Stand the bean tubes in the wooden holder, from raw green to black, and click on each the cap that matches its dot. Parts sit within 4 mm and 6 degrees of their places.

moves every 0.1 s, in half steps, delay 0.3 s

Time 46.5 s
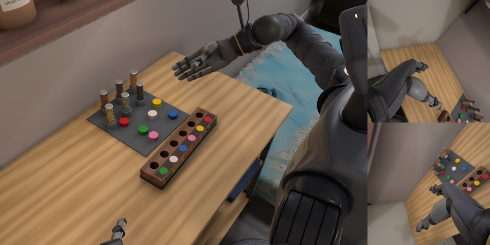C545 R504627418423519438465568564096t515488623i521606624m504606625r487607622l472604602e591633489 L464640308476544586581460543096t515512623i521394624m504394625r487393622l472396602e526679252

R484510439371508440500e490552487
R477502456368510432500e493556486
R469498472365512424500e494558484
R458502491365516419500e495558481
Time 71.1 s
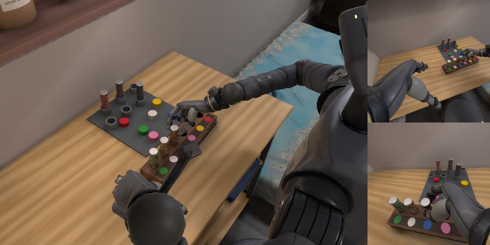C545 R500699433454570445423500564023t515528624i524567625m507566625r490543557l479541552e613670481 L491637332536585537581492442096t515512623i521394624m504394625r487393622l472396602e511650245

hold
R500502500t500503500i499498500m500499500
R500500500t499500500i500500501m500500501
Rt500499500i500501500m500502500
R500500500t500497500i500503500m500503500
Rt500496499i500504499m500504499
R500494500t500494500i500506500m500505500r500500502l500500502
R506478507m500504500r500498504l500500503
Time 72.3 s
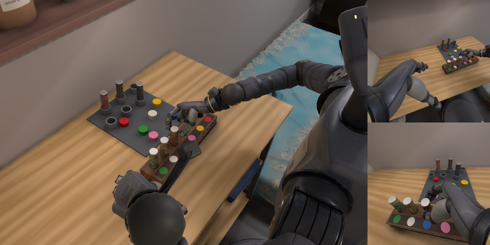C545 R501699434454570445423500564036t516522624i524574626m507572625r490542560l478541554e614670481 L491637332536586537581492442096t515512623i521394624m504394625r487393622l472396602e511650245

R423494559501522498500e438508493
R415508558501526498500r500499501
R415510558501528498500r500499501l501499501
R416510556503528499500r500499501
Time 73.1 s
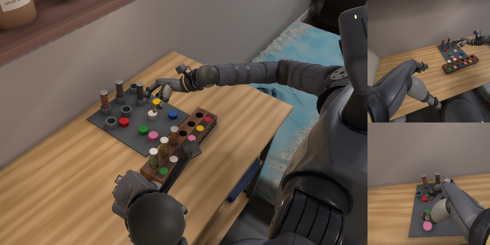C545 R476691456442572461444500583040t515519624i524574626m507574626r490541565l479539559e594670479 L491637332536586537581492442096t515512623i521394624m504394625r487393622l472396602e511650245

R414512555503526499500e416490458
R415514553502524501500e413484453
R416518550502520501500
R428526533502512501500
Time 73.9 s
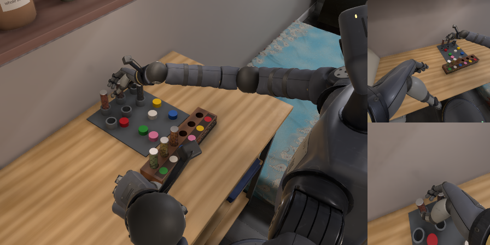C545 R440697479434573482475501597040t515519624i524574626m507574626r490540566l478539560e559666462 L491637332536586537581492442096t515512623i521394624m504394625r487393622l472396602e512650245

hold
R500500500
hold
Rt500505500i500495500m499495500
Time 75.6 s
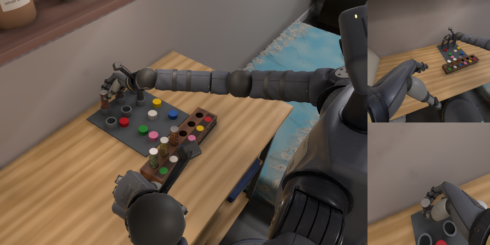C545 R434702479434573484476500597023t515527625i523565625m506565625r490540561l479540556e552665455 L491637332536586537581492442096t515512623i521394624m504394625r487393622l472396602e512650245

R590474462500478500500e588518563
R598486457500474500500e597518558
R599490455500472500500t501507498r499501499e598510552
R598494457498470499500
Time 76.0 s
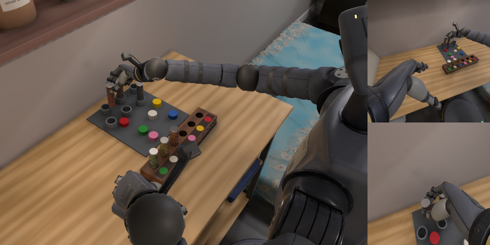C545 R444690475435573480471500596023t515527625i524565625m506565625r490541559l479541553e563666466 L491637331536585537581492442096t515512623i521394624m504394625r487393622l472396602e512650245

R598494457498468499500
R598494457498468499500
R598494457500468500500e593478532
R598496457500470500500e592474528
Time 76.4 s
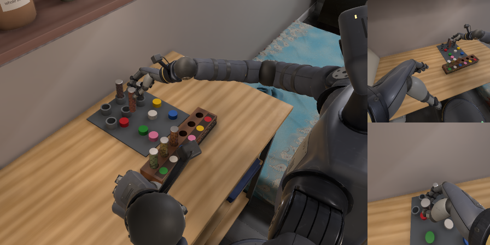C545 R465688465440573468453500588023t515527624i524565625m506565625r490542558l478541553e583668477 L491637332536585537581492442096t515512623i521394624m504394625r487393622l472396602e511650245

R597498454498472499500e590470523
R597502456498476499500e588468517
R591506460498478499500
R572516467498484499500
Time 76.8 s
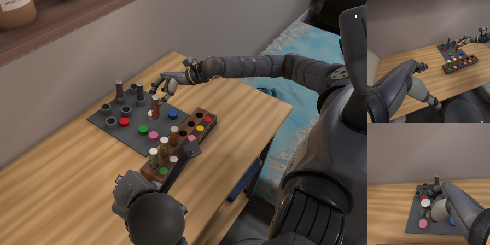C545 R486686456448573456435499576023t515527624i524565625m506565625r490542558l478541552e604665484 L491637332536585537581492442096t515512623i521394624m504394625r487393622l472396602e511650245

R551520476
R525516487
hold
R500500500
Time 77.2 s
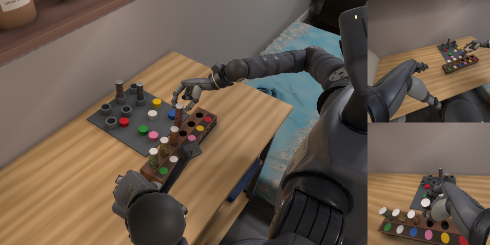C545 R505688447455573448424500565023t515527624i524565625m506565625r490542558l478541552e620659486 L491637332536586537581492442096t515512623i521394624m504394625r487393622l472396602e511650245

hold
R502502501
R499508502503500499500
R497516503503500497500
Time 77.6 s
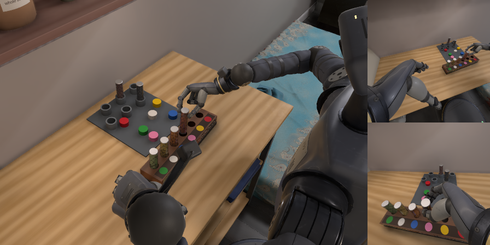C545 R508690445456573448424500565023t515527624i524565625m506565625r490542558l478541552e623659486 L491637332536586537581492442096t515512623i521394624m504394625r487393622l472396602e511650245

R497520501502500496500
R500522500t502507499
R500528500
R500534500
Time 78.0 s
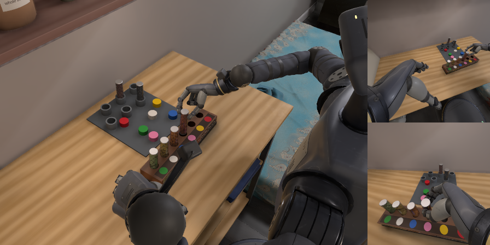C545 R508692446457574449424500565023t515527624i524565625m506565625r490542558l478541552e623659486 L491637332536586537581492442096t515512623i521394624m504394625r487393622l472396602e511650245

R500532500
R501528498
R500516500
hold
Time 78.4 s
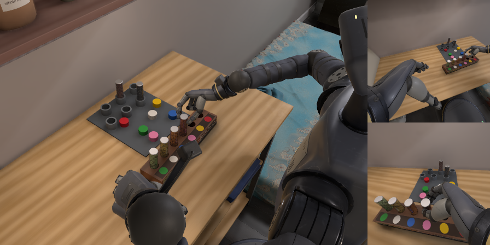C545 R508698446457574448424501565023t516527625i524565625m506565625r490542558l478541552e623662485 L491637332536586537581492442096t515512623i521394624m504394625r487393622l472396602e511650245

R502504501
hold
Rt500505498i499497499
R500502500t500502500i500499500m500499500
R500500500t500499500i500501500m500501500
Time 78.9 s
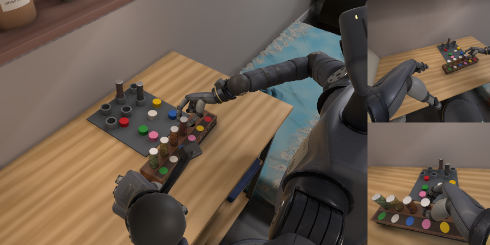C545 R508701445457574449424500565023t517527625i524565625m506564625r490542558l478541552e623664484 L491637331536586537581492442096t515512623i521394624m504394625r487393622l472396602e511650245

Rt500498500i500502500m500502500
Rt500497500i500503500m500504500
Rt500496500i500504500m500505500
R502496501t499494500i500507500m500507500r500500503l500498502
R504478506r500500504l500499504
R504458517t499497500r500499503
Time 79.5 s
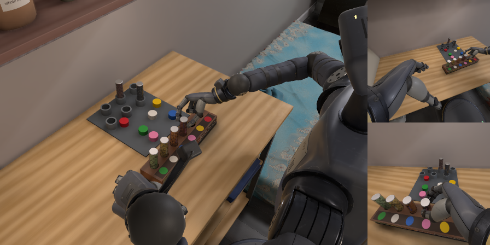C545 R508701446457574449424501565029t517524625i524568625m506568625r490542558l478541552e623664484 L491637332536586537581492442096t515512623i521394624m504394625r487393622l472396602e511650245

R492444536500504500500t499499500r500500502l500500503
R472440551499510502500m500501500r500500502
R450456563499514502500r500500502l500500502e468490508
R432478569499516502500r500500502l501500501e449506503
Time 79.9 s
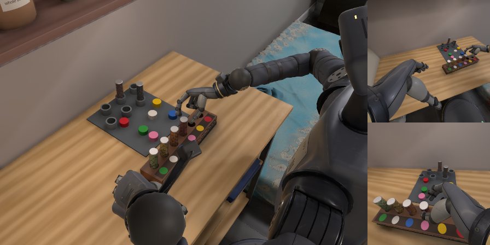C545 R509695448457574449424501565040t516519625i524574625m506574625r490541561l478540556e624661485 L491637332536586537581492442096t515512623i521394624m504394625r487393622l472396602e511650245

R422494567499518502500r500500502l501500501e438518498
R421502564498520504500e434524492
R419508564498522504500l500499501e431524488
R420512562498522504500r500499501e428524485
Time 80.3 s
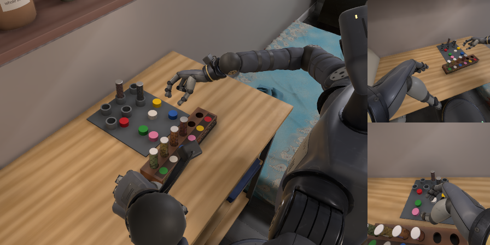C545 R497687462451573453431500572041t515519625i524575625m506574625r490541564l478540558e617659486 L491637332536586537581492442096t515512623i521394624m504394625r487393622l472396602e511650245

R419516559499522502500e425522482
R416516560501522503500r500499501l501500500e423518476
R416518560500522504500e420514473
R417520558498520504500
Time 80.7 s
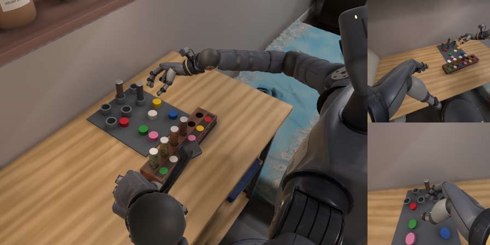C545 R479689476443572460443501582041t515519625i524575625m506574625r490541565l478539559e603663484 L491637332536586537581492442096t515512623i521394624m504394625r487393622l472396602e511650245

R417522558499518502500
R419524555501516503500
R434532539501510503500
R451538523
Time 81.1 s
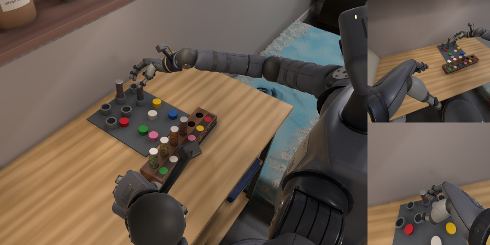C545 R461693489437570468455501589041t515519625i524575625m506574625r490540566l479539559e585666479 L491637332536586537581492442096t515512623i521394624m504394625r487393622l472396602e511650245

R470536509502504501500
R485530500
R494518498
R498506499500500500500
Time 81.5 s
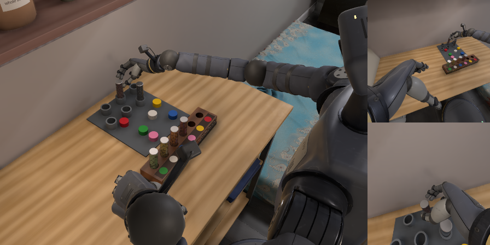C545 R448700496434570471460500592041t515519625i524575625m506574625r490540566l479539559e569665471 L490637332536586537581492442096t515512623i521394624m504394625r487393622l472396602e511650245

hold
hold
R501502498t500505500i500496500m500496500
R499504497t500512500i500488500m500488500
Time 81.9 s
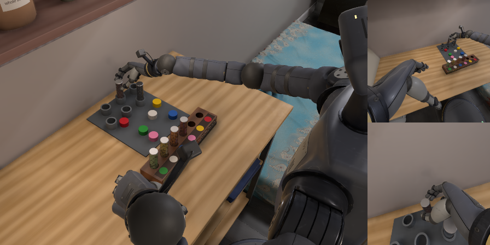C545 R446703496434570472461500592041t515519625i524575625m506574625r490540566l479539559e566666468 L491637332536586537581492442096t515512623i521394624m504394625r487393622l472396602e511650245

Rt500502500i500499500m500499500
Rt500507498i499497499m500497499r500501498l500500499
Rt500508498i499496499m500497499r500500497l500500497
Rm500495499r500500497
Rr500500497l501500497
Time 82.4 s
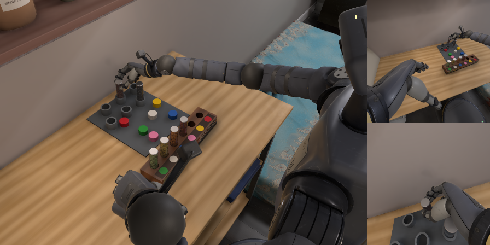C545 R446703496434570472461500592026t515526625i524568626m506567625r490540566l479539559e566666468 L491637332536586537581492442096t515512623i521394624m504394625r487393622l472396602e511650245

R502496501r500500497
R502476501r500500497l501501498
R503452497r500500497l500501498e508480518
R515436476500496500500
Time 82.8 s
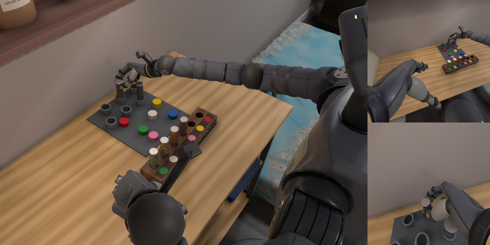C545 R446703496434570472461500592024t515528624i524567625m507567625r490540562l479539556e566666468 L491637332536586537581492442096t515512623i521394624m504394625r487393622l472396602e511650245

R533436451500494500500
R551458430500490500500r500501499l500501499
R564480419500486500500
R574492416498482499500
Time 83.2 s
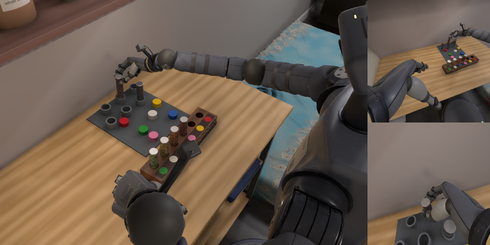C545 R447695494434570472460500592024t515528624i524567625m507567625r490540559l479540554e569664471 L490637332536585537581492442096t515512623i521394624m504394625r487393622l472396602e511650245

R579494420498480499500r500501499l500500499e575508527
R587494428500480500500e582498528
R594496437500480500500e587494526
R599494446498478499500e591486525
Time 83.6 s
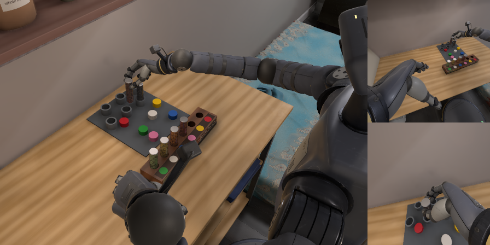C545 R460688477437570466452500588024t515528624i524567625m507567625r490541558l478541553e583667477 L491637332536585537581492442096t515512623i521394624m504394625r487393622l472396602e511650245

R603494456498478499500e598476526
R608494469500480500500t502506498r499501500e604464522
R611496479498482499500
R612498486498482499500
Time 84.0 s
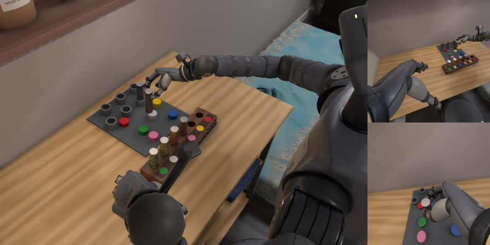C545 R480687463442570457440500580024t515528624i524567625m507567625r490542557l478541552e601666483 L491637332536585537581492441096t515512623i521394624m504394625r487393622l472396602e512651245

R605502492500484500500
R582516495500490500500
R555528497
R526522500498496499500
